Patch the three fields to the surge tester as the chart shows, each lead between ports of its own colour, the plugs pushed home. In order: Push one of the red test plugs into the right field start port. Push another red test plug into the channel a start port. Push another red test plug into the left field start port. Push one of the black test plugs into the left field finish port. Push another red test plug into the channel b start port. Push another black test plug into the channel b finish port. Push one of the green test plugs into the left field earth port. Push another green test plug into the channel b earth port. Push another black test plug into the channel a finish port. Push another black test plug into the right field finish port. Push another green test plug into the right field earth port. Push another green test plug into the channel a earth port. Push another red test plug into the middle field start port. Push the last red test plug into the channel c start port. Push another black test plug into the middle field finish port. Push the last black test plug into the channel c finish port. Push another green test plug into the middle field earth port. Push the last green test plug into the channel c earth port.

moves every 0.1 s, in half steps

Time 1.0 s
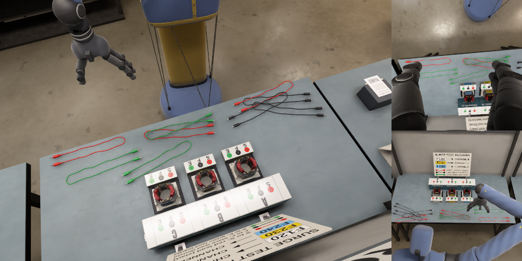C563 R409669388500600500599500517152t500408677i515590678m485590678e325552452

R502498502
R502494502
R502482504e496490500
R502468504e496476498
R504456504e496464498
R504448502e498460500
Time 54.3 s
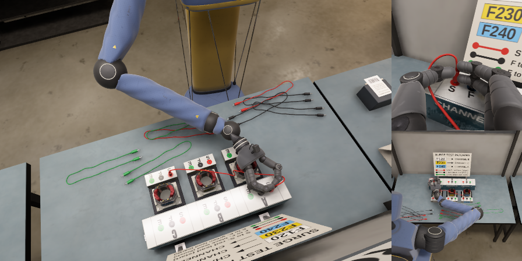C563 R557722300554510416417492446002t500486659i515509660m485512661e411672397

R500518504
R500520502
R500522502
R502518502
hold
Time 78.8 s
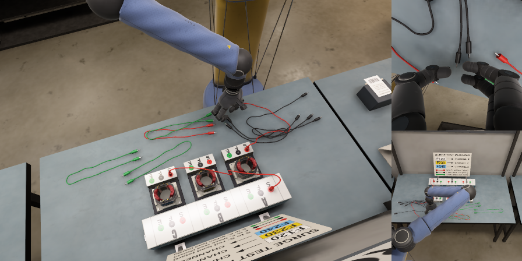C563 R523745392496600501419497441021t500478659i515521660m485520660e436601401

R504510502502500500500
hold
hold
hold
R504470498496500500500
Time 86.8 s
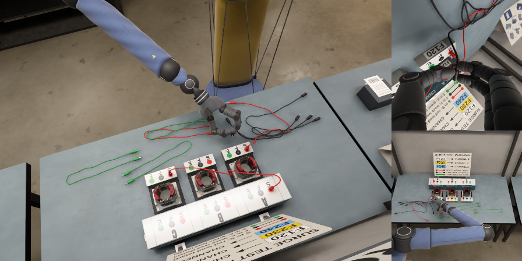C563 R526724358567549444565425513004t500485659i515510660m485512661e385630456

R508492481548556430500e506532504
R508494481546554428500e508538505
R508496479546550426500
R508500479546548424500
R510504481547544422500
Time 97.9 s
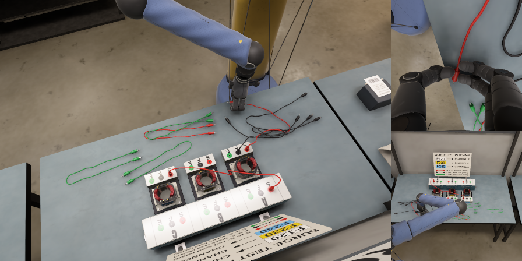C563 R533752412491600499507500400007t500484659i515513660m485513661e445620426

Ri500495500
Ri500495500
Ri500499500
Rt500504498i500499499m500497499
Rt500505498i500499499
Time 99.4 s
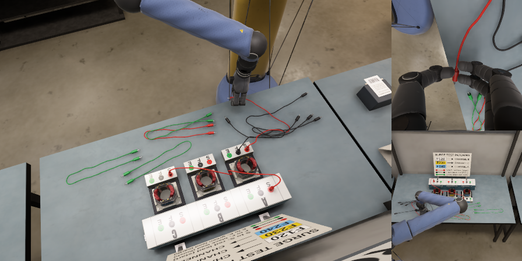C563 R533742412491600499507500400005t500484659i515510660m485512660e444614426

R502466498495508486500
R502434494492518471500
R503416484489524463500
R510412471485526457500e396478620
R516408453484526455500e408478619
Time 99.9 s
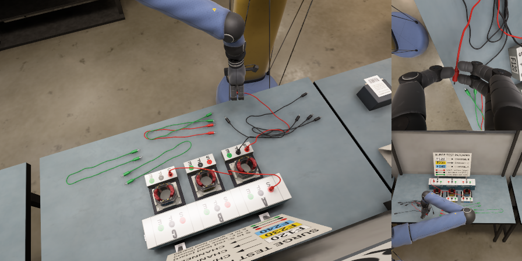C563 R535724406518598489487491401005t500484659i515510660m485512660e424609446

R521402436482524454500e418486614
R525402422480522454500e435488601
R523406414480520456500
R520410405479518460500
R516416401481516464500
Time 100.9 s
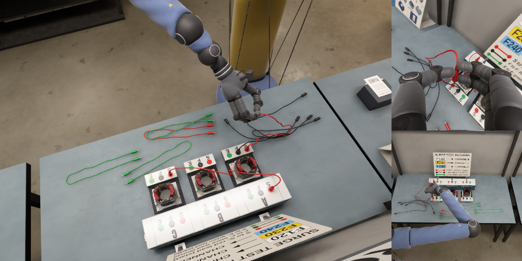C563 R541684351562560450448484416004t500485659i515510660m485512660e410607468

R474482377484516473500
R464492377484518473500t500506497i500495498m500494498e514528479
R456498378484518475500e516526475
R449500381482518476500t500507496i500494497m500494497e518530473
R447502385480520476500
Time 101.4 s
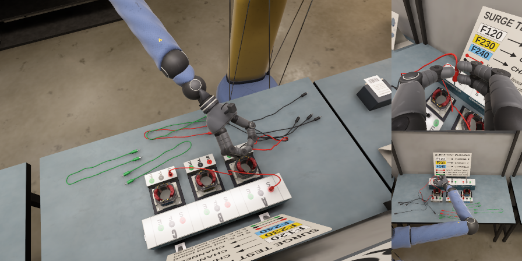C563 R532683321565541436435487425003t500485659i515509660m485512661e414613461

R441508387478520476500t500509495i500494497m500493497
R441522389478520476500
R446546401480520478500t500510494i500493496m500492496e544572455
R458578422484520481500e552582454
R473600444487518483500e558592457
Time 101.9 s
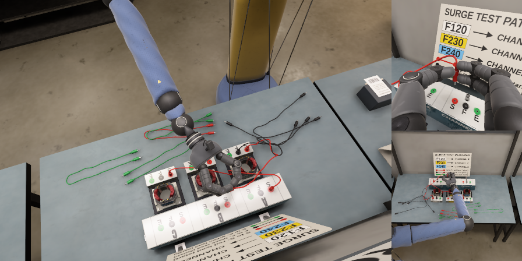C563 R517696291559516421421491440003t500485659i515509660m485512661e424629450

R485610465491514487500e559594463
R494596479493512491500e552590476
R499570492495510494500e541580491
R500544500e526560500
R502518502
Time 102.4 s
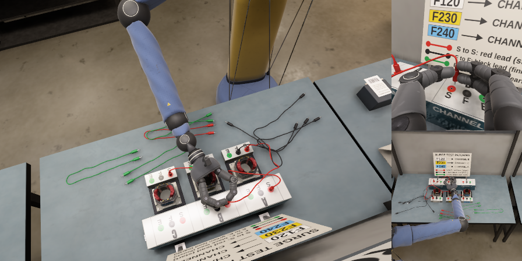C563 R515715286554509417417494445003t500485659i515509660m485512661e434648446

R500502502498504500500
hold
hold
hold
R508500505500500494500
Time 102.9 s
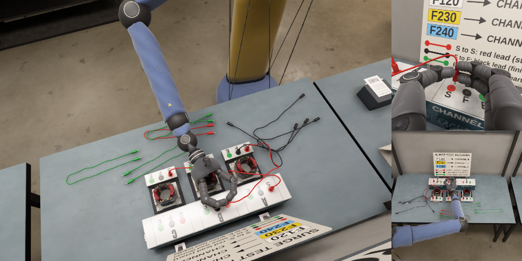C563 R515716286553508416416494446003t500485659i515509660m485512661e434649446

R511502507499500490500e514530503
R509500507e512528503
hold
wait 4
R502494502
R502494502500498500500
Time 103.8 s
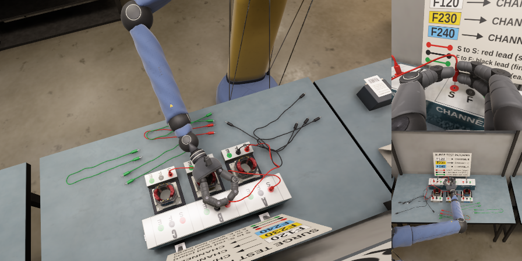C563 R516717287553506416416497446003t500485659i515509660m485512661e435652447

hold
hold
hold
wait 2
R504502502t500512492i500492495m500490495
R504508502498502500500t500514491i500490494m500488494e514526501
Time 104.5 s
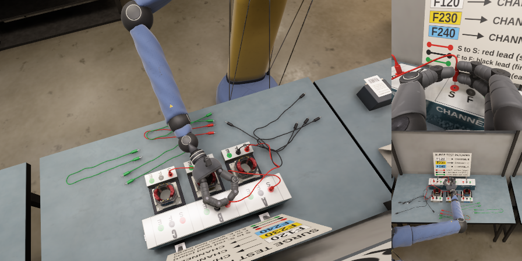C563 R516717287554506416416497446003t500485659i515509660m485512661e435653447

R502510502e514532505
R500508502e510526505
R500504502t500515490e510522503
R502504502e510522505
R502504504e510522505
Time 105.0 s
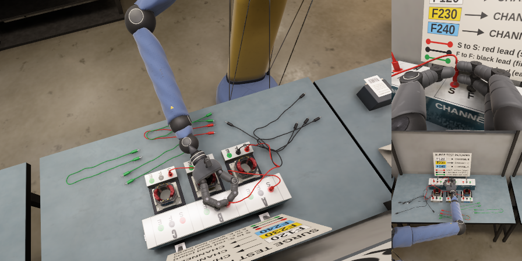C563 R516720286553505416416497446003t500485659i515509660m485512661e437658449

R502506506e508522505
R502510506e510524505
R502514504e512526505
R502518504e514526505
R502518504e514524503
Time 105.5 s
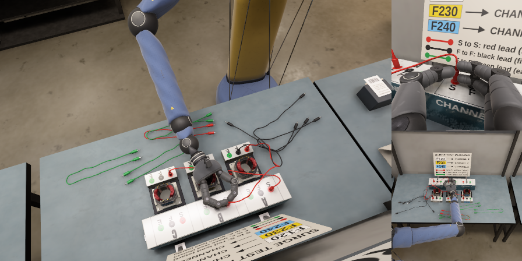C563 R516722287553504416416497446003t500485659i515509660m485512661e438663451

R500518504e512520501
R500520504t500514491i500489494m500487493
hold
R502508504
R502504504
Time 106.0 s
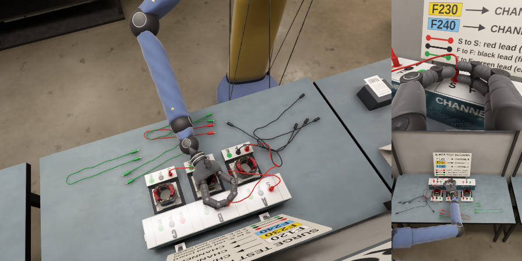C563 R516724287553505416416497447002t500486659i515508660m485512661e439665451

R502498504
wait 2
Rt500513492i500491494m500489494
Rt500505496i500499497m500497496
Rt500495499i500509499m500505498
Rt500492501i500511500m500508500
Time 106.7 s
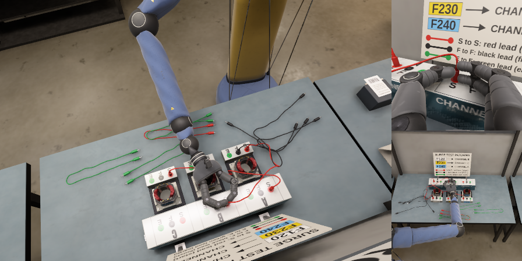C563 R516724287553505416416497446004t500485658i515510659m485513660e438664452

Rt500491501i500512500m500509500
Rt500495500i500506501m500508501
Rt500499499m500507500
hold
R498494506m500503501
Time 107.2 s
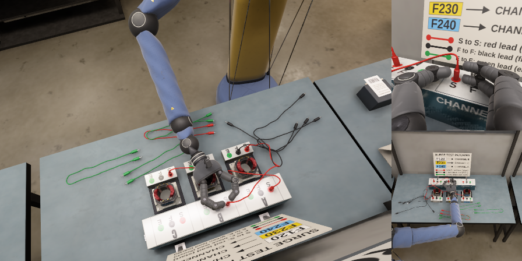C563 R516724287553505416416497447021t500478659i515521660m485522659e438664452

R493488511
R486482521
R479476530m500498500
R465474535m500497500
R447476536
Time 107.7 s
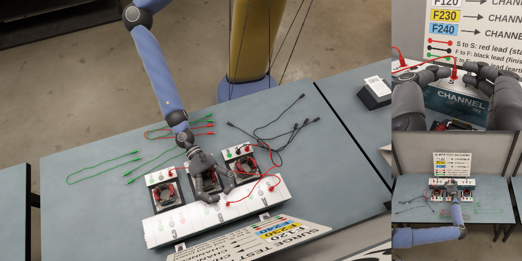C563 R512720292553505415415497447022t500478659i515521660m485523660e431660457

R433480531e468476525
R424482522e472474522
R439460513493496515500
R467424509479492540500
R491392511465488565500
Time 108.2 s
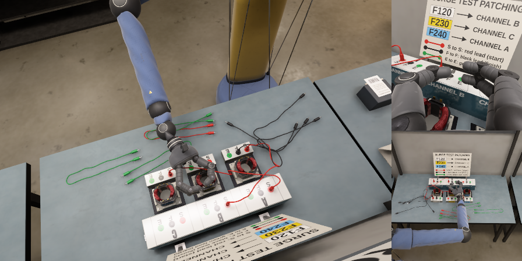C563 R495713297554506416417487446021t500478659i515521660m485521660e421649464

R497384518457484581500e459402511
R494396524457482589500
R496426528459480589500
R501458532461476589500
R505480535463474587500
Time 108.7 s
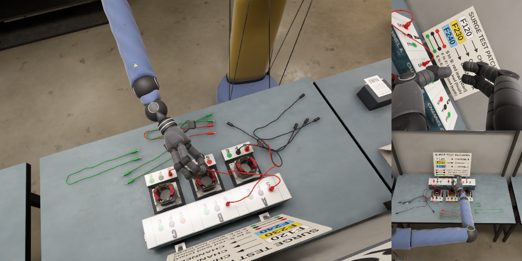C563 R493688304558520421473413458020t500478659i515521660m485521660e411626469

R509492539465470585500e487452507
R514504545467466586500
R520510550465462583500
R525520556465456581500
R531522559467452580500
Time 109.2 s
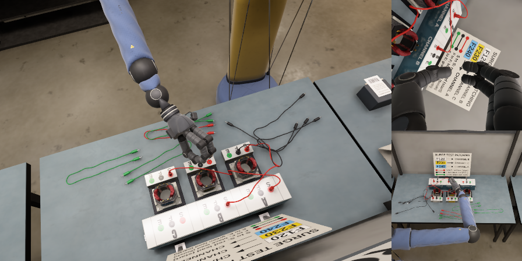C563 R497691316559541430553415496020t500478659i515521660m485521660e408616473

R539526565468446578500
R544526570466442575500e500478494
R550528572466436573500e503480490
R554528573466432569500e508484481
R558532577469428566500
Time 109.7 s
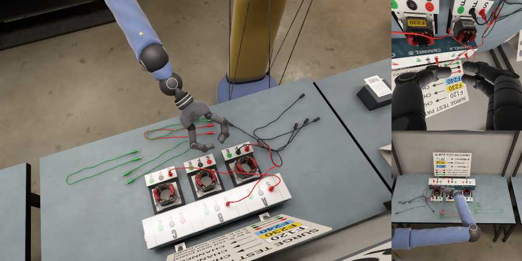C563 R509700335558561445579475556020t500478659i515521660m485521660e407610472

R562530577469424562500
R564528577469420558500
R566528578471418556500
R566528574472418552500e526484450
R568528572472414548500
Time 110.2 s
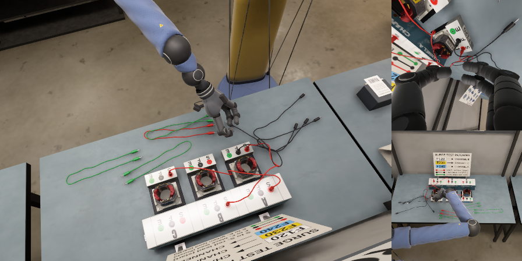C563 R523708354554576464527525593020t500478659i515521660m485521660e412607464

R567526570474412546500
R565528568476410544500
R563528563478408542500e555484420
R561528561481408541500e563478415
R560526557483406539500e572480410
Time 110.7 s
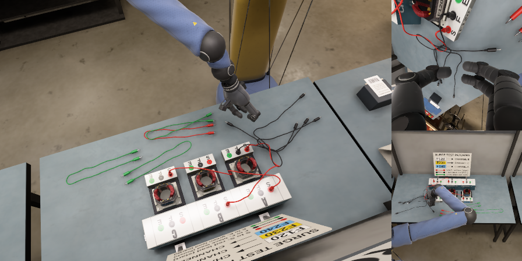C563 R541718374539591486432539563020t500478659i515521660m485521660e424603446

R556526553485406537500e580478408
R550528546489406535500e588476407
R547526542491404533500e598472408
R541530537493404534500
R538528531495404534500
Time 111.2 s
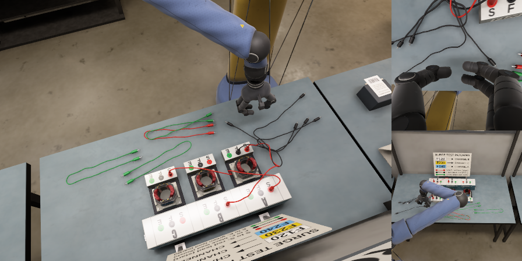C563 R552726386517599498402517488020t500478659i515521660m485521660e448597422

R530530525500410530500
R523528518502420526500e606488436
R513522511502442520500e586486453
R505516506503462514500e557494471
R502506504501482508500e527504486
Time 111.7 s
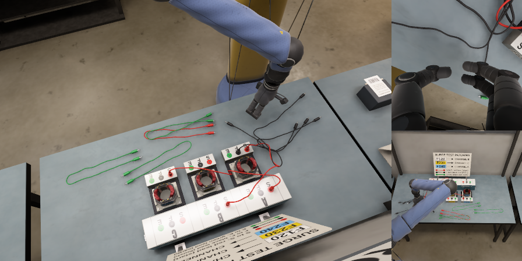C563 R557734390492600502435497424020t500478659i515521660m485521660e472593407

R502500502
hold
R504498502500500500500
hold
hold
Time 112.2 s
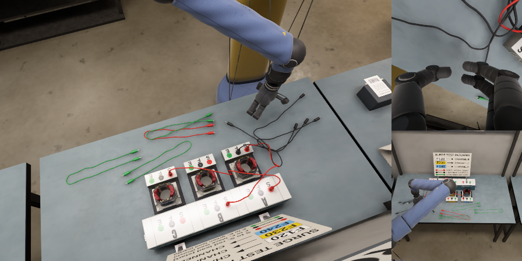C563 R557734390491600502437496423020t500478659i515521660m485521660e473593406

B501493500
B503483500
B505473500
B506465500
B507460500
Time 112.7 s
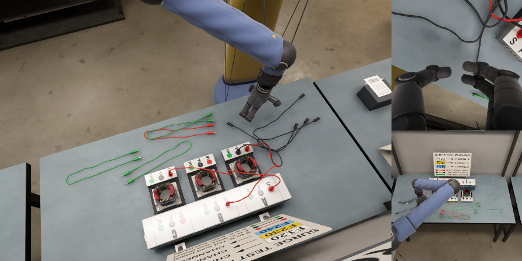C563 R546734387491600502437496423020t500478659i515521660m485521660e462594403

B508459500
B507462500
B506468500
B504478500
B502489500
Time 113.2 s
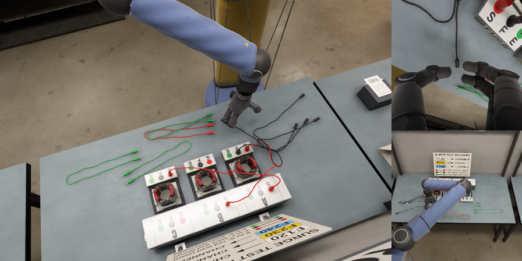C563 R529734380491600502437496423020t500478659i515521660m485521660e446593397

hold
hold
hold
hold
R494506501498490498500
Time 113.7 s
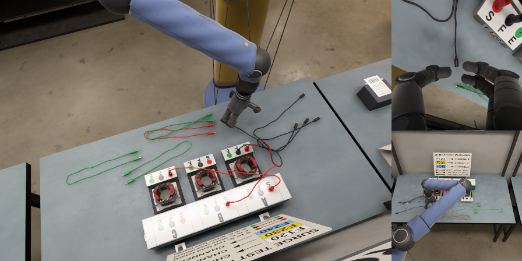C563 R529734380491600502437496423020t500478659i515521660m485521660e445593397

R496516504496482496500
R500536504498484498500
R502552504502490502500
R502546502
R502528502502500502500
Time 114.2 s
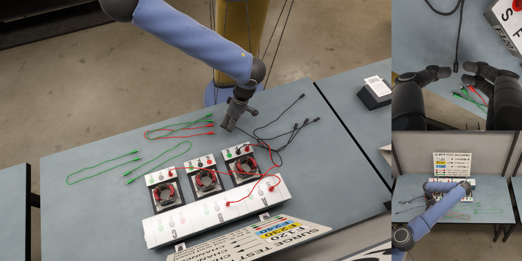C563 R528744381491600501446496416020t500478659i515521660m485521660e446600396

R500510502
hold
hold
hold
hold
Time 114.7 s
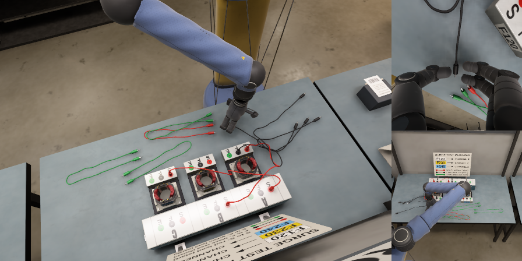C563 R528746381491600502445496416020t500478659i515521660m485521660e447601396

hold
R502500502
hold
hold
hold
R502508502i500499500m500499500
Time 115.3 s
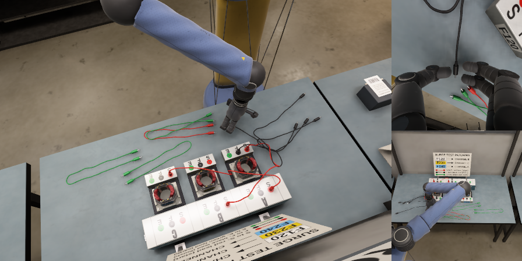C563 R528746381491600502445496416020t500478659i515521660m485521660e447601396

R502518502498498500500t500503499i500497499m500497499
R502522502t500501499i500499499m500499499
R502518502t500503499i500497499m500497499
R502512500t500500501i500499500m500499500
R502508500t500502499i500497499m500497499
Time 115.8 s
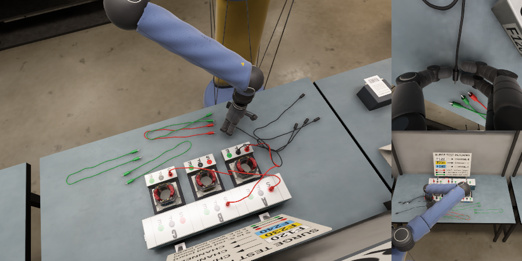C563 R528752380491600501446496416015t500480658i515518659m485518659e448604395

Rt500499501i500501501m500501501
Rt500500501i500500501m500500501
Rt500503501i500497501m500497501
Rt500505500i500496500m500495500
Rt500505500i500495500m500495500
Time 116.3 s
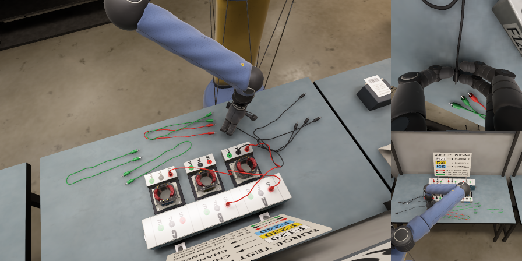C563 R528752380491600501446496416009t500484658i515515660m485515660e448605395

Rt500504500i500495500m500495500
Rt500499500i500496501m500499500
Rt500498500i500495500m500500499
Ri500495500m500501499
Ri500495500
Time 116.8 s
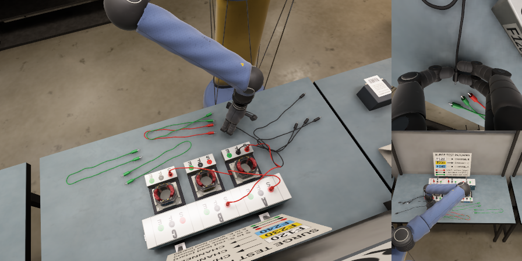C563 R528752380491600501446496416007t500483659i515509660m485514660e448605395

Rt500503499i500500499m500498499
Rt500506497i500498498m500495498
Rt500508496i500496497m500493497
hold
Rt500507497
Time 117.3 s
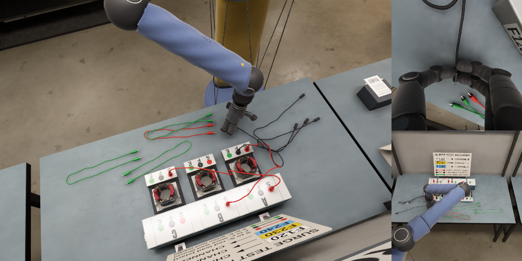C563 R528752380491600501446496416004t500485658i515509659m485512659e448605395

R502492502
R502482502
R502472502m500494498e494480501
R502466502
R502460502t500505498i500496498m500495498
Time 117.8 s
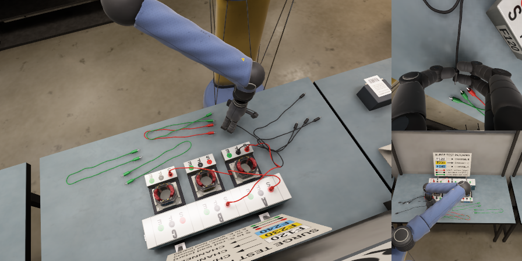C563 R528746380491600501446496416003t500485658i515510660m485512660e447601395

R502460504
R502472502
Rt500503499i500497499m500497499
hold
hold
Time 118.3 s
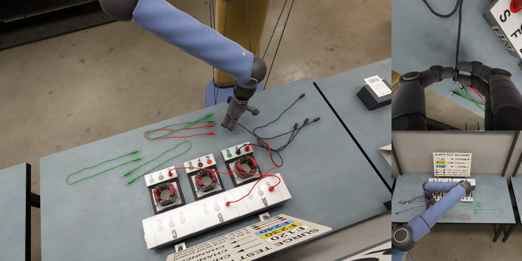C563 R528742381491600501446496416004t500485659i515510660m485512660e446598396

R500480502499522492500
R500460502495548484500t500504498m500496498
R500442500496572476500i500496498
R502432494498586470500t500505497m500495498
R503428488503592464500t500506497
